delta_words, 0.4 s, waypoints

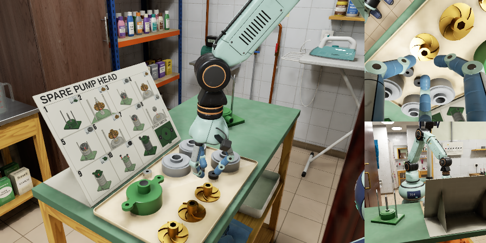R 67 416 618, 1 100 -1, -98 1 20, 33, tips 0 -25 146, 21 12 145, -21 12 145. Base. Camera 1296, 0 42 91, 100 -1 0

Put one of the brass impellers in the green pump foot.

R right 4 down 40 near 3 tipaway 0 close 4t500498501i502501502m498501501 B500500500
